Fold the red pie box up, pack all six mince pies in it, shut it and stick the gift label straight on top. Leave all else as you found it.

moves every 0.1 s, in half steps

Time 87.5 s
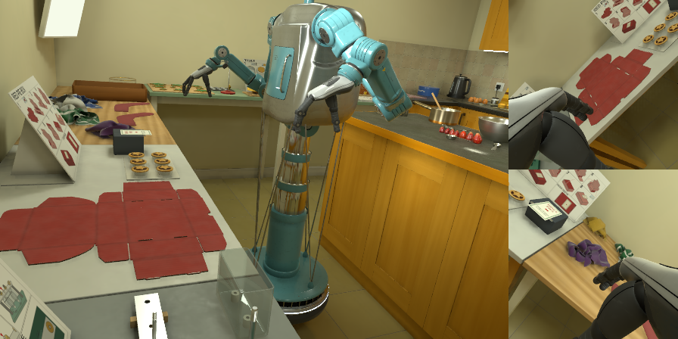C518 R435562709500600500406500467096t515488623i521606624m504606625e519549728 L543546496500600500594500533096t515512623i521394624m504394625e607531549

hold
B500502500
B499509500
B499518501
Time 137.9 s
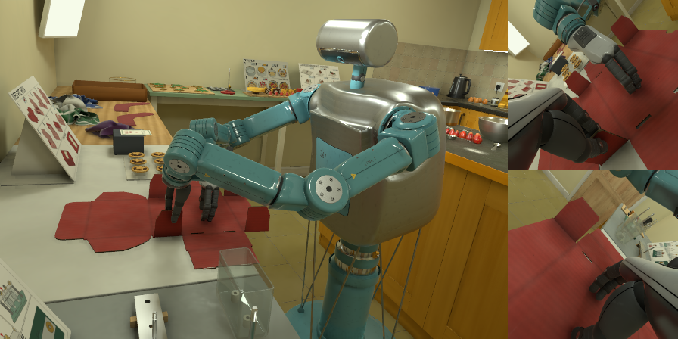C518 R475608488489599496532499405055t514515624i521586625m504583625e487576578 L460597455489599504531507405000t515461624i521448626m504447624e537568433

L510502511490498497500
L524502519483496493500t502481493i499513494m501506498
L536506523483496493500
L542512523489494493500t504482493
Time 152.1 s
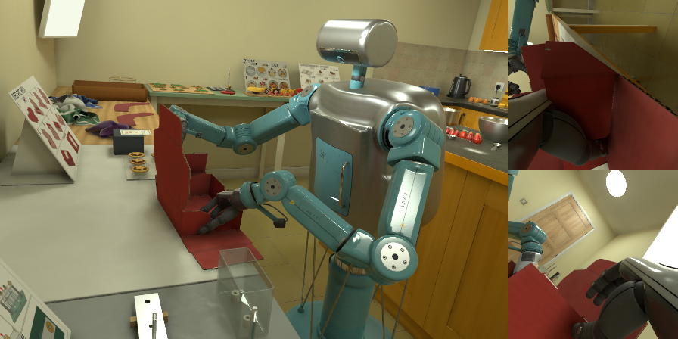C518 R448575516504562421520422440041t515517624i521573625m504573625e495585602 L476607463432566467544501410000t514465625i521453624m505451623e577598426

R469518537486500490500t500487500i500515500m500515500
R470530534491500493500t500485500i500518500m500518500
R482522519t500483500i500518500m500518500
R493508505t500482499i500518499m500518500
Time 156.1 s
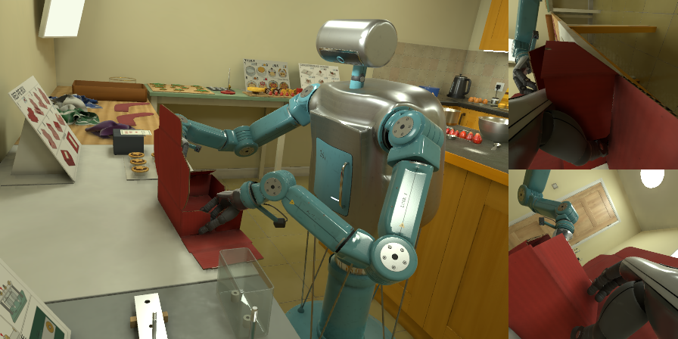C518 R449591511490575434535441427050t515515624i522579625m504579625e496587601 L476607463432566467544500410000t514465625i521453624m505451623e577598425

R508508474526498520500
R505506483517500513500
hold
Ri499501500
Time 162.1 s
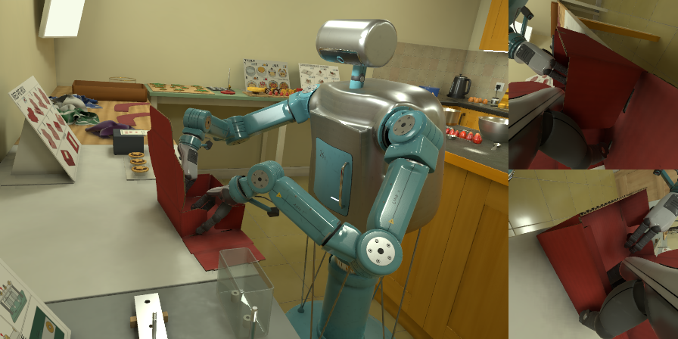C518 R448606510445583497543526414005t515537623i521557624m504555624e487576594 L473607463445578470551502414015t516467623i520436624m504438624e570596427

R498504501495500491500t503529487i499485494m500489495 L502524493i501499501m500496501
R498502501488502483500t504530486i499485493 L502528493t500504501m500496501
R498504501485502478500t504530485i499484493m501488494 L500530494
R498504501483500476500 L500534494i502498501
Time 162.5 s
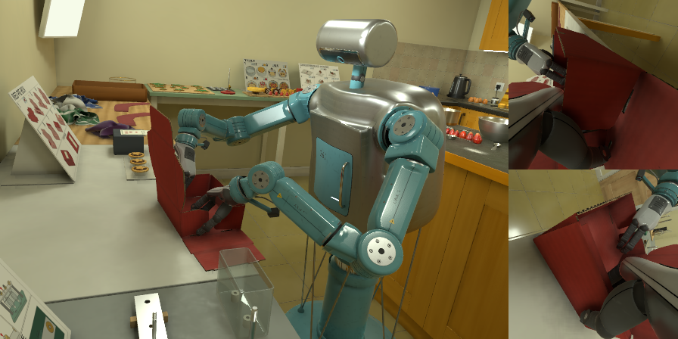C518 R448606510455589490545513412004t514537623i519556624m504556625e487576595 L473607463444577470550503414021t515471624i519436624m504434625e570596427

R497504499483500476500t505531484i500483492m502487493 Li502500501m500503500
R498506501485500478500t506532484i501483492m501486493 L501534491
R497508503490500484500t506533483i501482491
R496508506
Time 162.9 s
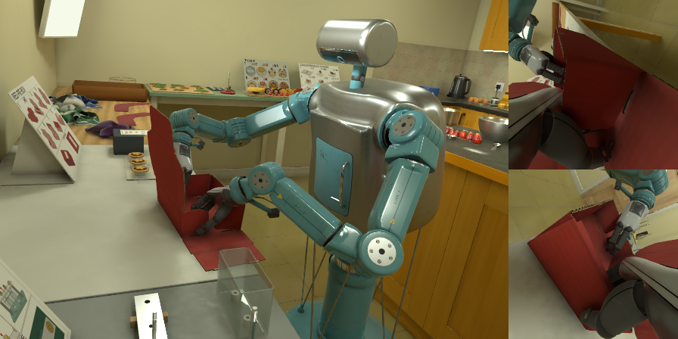C518 R448605510466592481546498411003t514538622i524556624m505556625e488578596 L473607463444577470550504414020t515471624i519437624m504437625e570596427

R495508510m500485492 Lt500501500i502497501m500496500
R494510513
R493510515
R490508519m502483491 Li502498501
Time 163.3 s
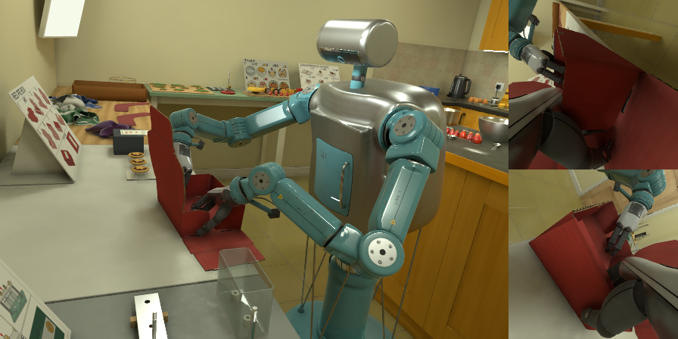C518 R448605511467592480546497411003t514540622i524557624m503558626e489578597 L474607463443577470550504414024t515472624i519435624m504433625e570596427

hold
Rt507529484i495479490m502481490
R494510506 L499528492495498491500t500499500i502500501m500501500
R497510499 L499522492t500498500i502501501
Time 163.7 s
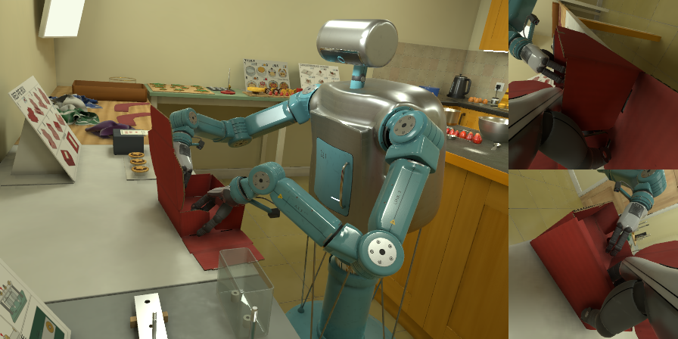C518 R448605511467592480546497411003t514540622i524558624m502558626e489578597 L474607463444577470551503414024t515472624i519433625m504433625e570596427

R497508497 L500520494t500497500
Li502503500m500504500
Lt500499500
hold
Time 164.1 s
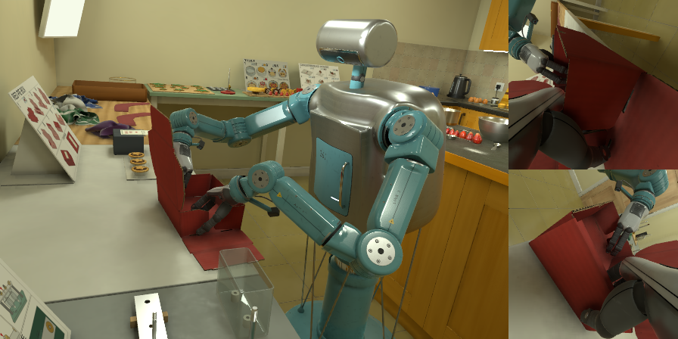C518 R448605511467592481546498411003t514539622i523556624m501556625e489578597 L474607463445577470551502414020t515470624i520434625m504437625e570596427

Lt500501500m500501500
R496508501499502504500 Li501502500
R496508501496502518500 Lt500502500i501499500m500496500
R499508503493500528500t508532483
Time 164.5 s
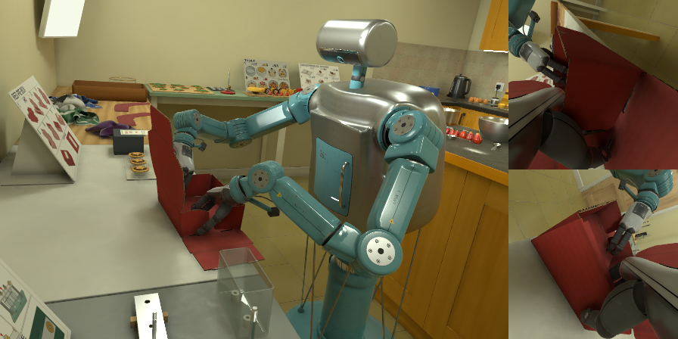C518 R448605511459589479546500411003t514538622i523556624m501556625e489579598 L474607463445578469551502414022t515471624i519434625m504436625e570596427

R499508503493500532500
R498508501491500533500
R498506501491500533500m504482489
R498506501491500533500
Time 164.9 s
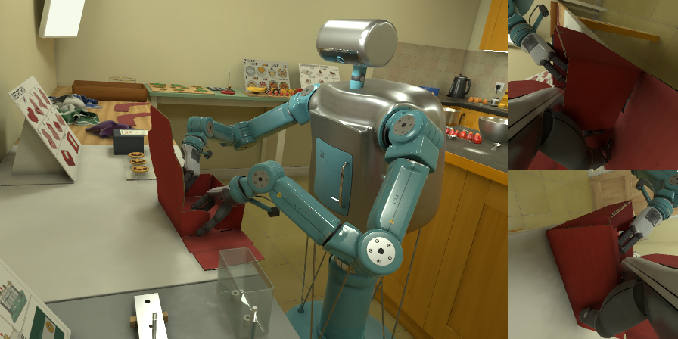C518 R448605511440576473546504411003t516538623i524556623m502556625e494583605 L474607463445578469551502414024t515472624i519433624m504433625e570596427

R498506501489500534500
R498508501491500529500
R494512502
R493518505
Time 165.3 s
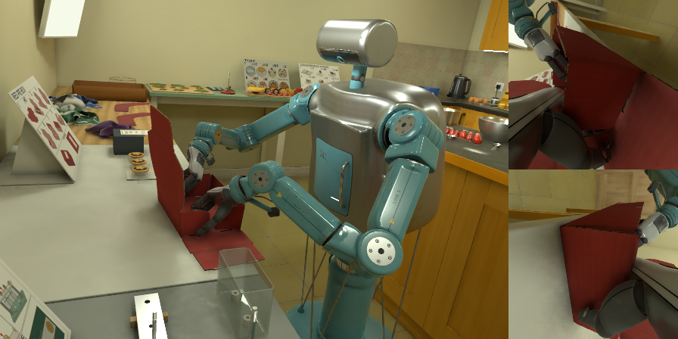C518 R448605511431565469545506411003t517538623i524556623m504555625e497585608 L474607462445578469551502414024t515472624i519433624m504433625e570596427

R493526505499500504500
R492530507t502519492i497489495m501491495
R492530507t500502500i500499500m500499500
R491532505t501499500i500501500m500501500
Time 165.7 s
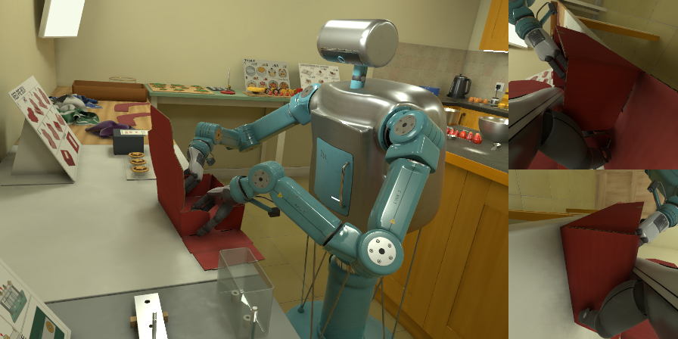C518 R448606511431566470545506411005t516536623i523556624m504556626e497585608 L474607462445577469551502414025t515472624i519432625m504433625e570596427

R491532505t501499500i501502500m500501500
R492532507t501499500i501502500m500502500
Rt501499500
R492532507t501499499i500501500m500502499
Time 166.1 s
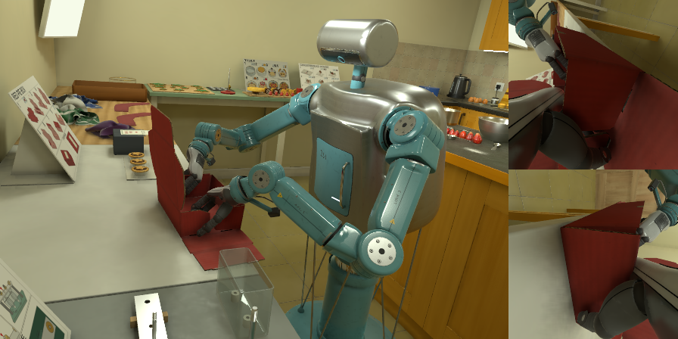C518 R448606511431567470545506411009t517534623i524559624m504558626e497586608 L474607462445577469551502414025t515472624i519432625m504433625e570596427

R491534505i500501500
hold
Rt498497502i498502501m500503501
Rt498499501i497503501m501501500
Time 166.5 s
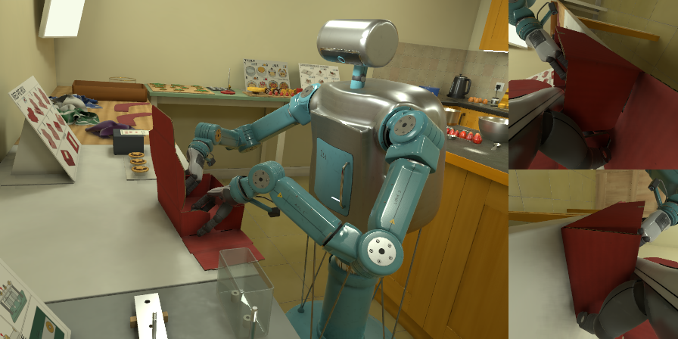C518 R448606511432567471544506411013t516533623i523561624m504560625e497586608 L474607462445577469551502414025t515472624i519432625m504433625e570596427

Rt499505499i497499500m501499499
Rt499500500i499502501m500501500
Ri500500501
Rt500497502i500501501
R491530505t500495501i500503500m500504500
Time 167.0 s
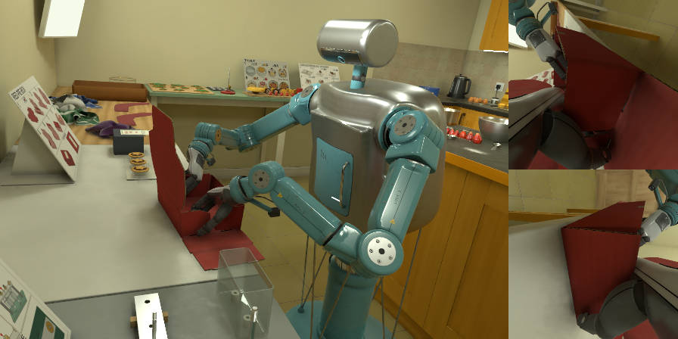C518 R448606511432567471544506411015t515532624i521562626m504561625e497586608 L474607462445577469551502414025t515472624i519432625m504433625e570596427

R492514503t500494501i500505500m500506501
R495494498t500498500i500501500m500502500
R498490494502498499500t500495500i500505500m500505500 L498520494t500499500i502504501m500504500
R504492492509500488500t500490500i500509500m500509500 Li502503501
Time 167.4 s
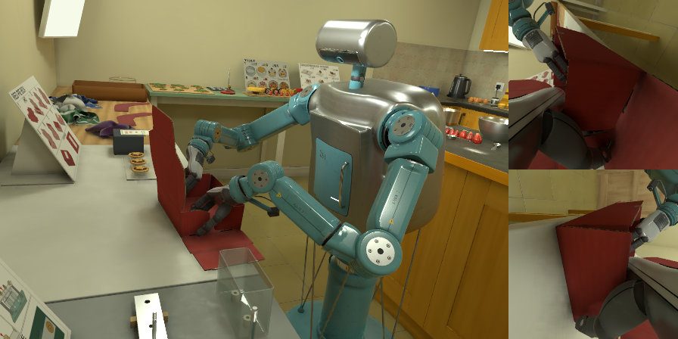C518 R448605510433569472545508411025t515527625i521566625m504567625e496585607 L474607463445578470551502414023t515472624i520434625m504435625e570596427

R510498492514502480500t500485500i500515500m500515500
R512500491517502477500t500486500i500514500m500514500 Li501499500m500497500
R510502492519502476500 Lt500501500
R509500490519504476500
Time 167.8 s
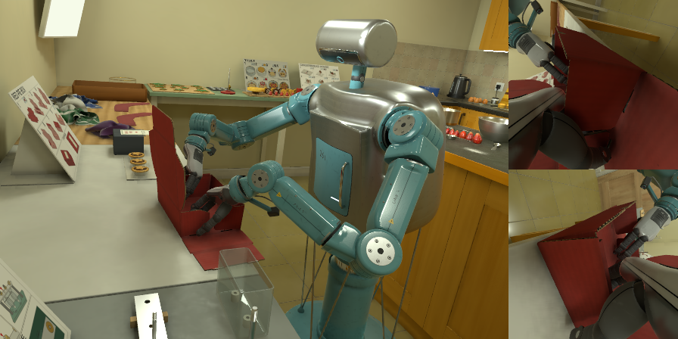C518 R451605509445582483545512411055t515512625i521582625m504582625e492581601 L474607463445578469551502414024t515472624i520434625m504434625e569596427

R509502490516504475500
R507502491516504475500
R508502493518504474500
R510502492519502476500 L500520494
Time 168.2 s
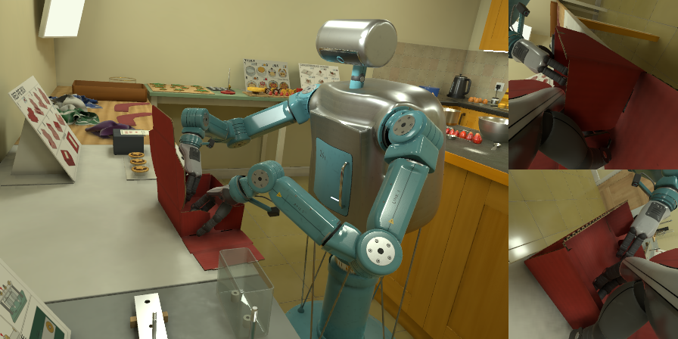C518 R454605508461592496545515412056t515512625i521582625m504583625e488578592 L474607463445578469551502414025t515473624i520433625m504433625e570596427

R506510494511502483500 L500512494498502494500t500502500i501498501m500498500
R501518497 L499502496499504492500t500505500i501495501m500495500
R499524498 L499492498500504494500t500507500i501493500m500493500
R498530501 L498484501501504496500t500506500i501493500
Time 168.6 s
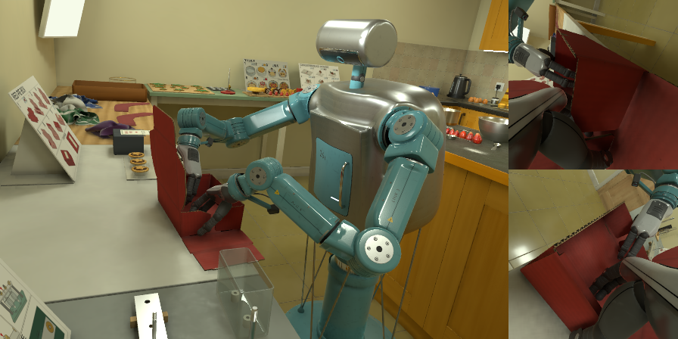C518 R455606507466594497545514412056t514510625i521580625m504583625e487577589 L474606463447579471548501413035t515478624i520428625m504428625e568595426

R496532501 L496478499501506496500i501496500
Rt501502500i501504501 L496476499502506495500
R497530503i501505501 L508470505512506493500t500506500i500494500m500494500
Rt502503500 L521460511526504489500t500508500i500493500m500493500
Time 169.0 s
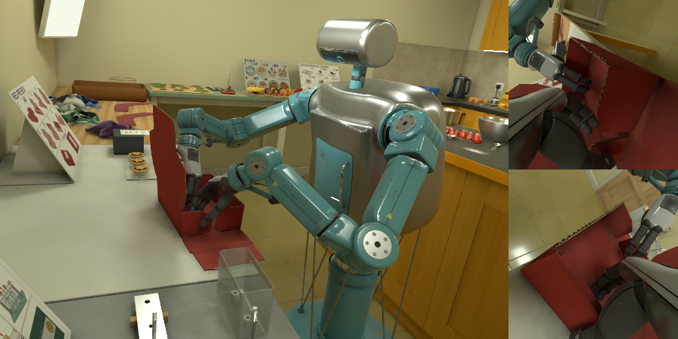C518 R455606507466594496545513412056t514510624i521579625m504583625e487577589 L476599464449583478545504411044t515482624i521423625m504423625e565592425

Ri501506501 L528456513532504484500
Rt502503500i501507501 L528456513534504483500
L528458513534506483500
Ri501508501 L530460512535504485500
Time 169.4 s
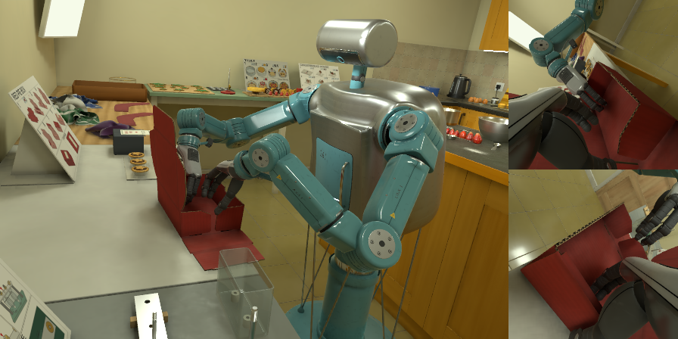C518 R455606507466594496545513412055t515511624i521579625m504583625e487577590 L483590468458591502543522412054t515488624i521419625m504419625e565590423

Rt501503500 L532464505534500488500
Ri502509501 L537472497533494490500
L544484486530486495500
Ri502510501 L552494479527478499500
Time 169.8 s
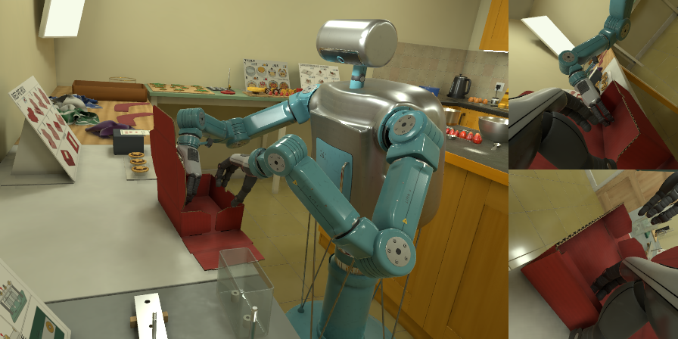C518 R455606507466594496545512412055t515511624i521580625m504583625e487577590 L492584468462590520550539423054t515488624i521419625m504419625e572592421

L554498474526474501500e589532500
Ri502511501 L554500474526474501500
L552504473528474501500
Ri502512501 L548510474526474501500
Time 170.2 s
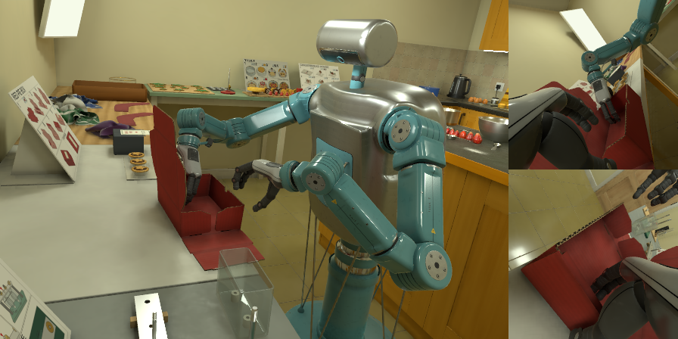C518 R455606508466594496545512412055t515512624i521580625m504583625e487577590 L504584463456585529563553443054t515488624i521419625m504419625e592598422

L542532474520476501500
L537558472513480500500
Rt500502501i503513500 L525584474506482500500
Rt500501501 L513598476502486499500e568522558
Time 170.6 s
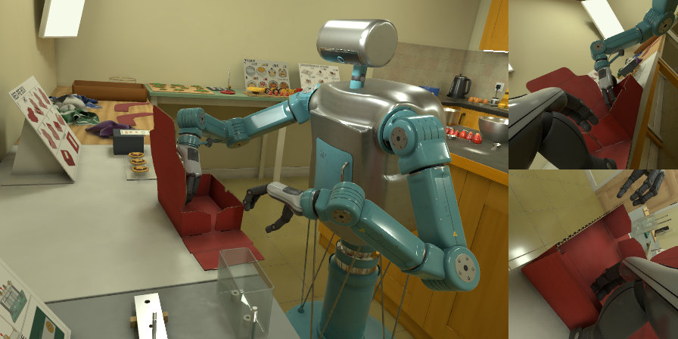C518 R455606508466594496545512412055t515512625i521580626m504583625e487577590 L511597457450582530570558457054t515488624i521419625m504419625e612603431

Ri503514500 L497596474500488500500
Ri503514499 L483582472499490498500
L463552469499494498500
Rt500501500 L446520469
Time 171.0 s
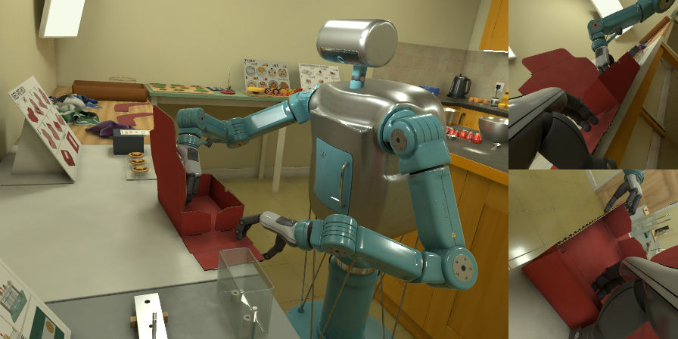C518 R455606508466594496545512412055t515512625i521581625m504583625e487577590 L506611451449582527572558462054t515488624i521419625m504419625e615606437

Ri502514500 L458502479
Rt500501499 L482500492
hold
Ri503514500 Lt500499500
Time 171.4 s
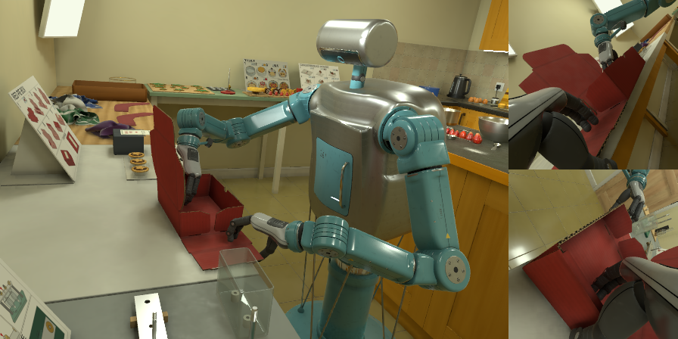C518 R455606508466594496545512412055t515512624i521581625m504583625e487577590 L503611450449582527572558461055t515489624i521419625m504419625e610606436

hold
Lt500498500
Rt500499500i503515500 L497486497500502500500
L492450496500506500500
L487424498500514500500t499498501
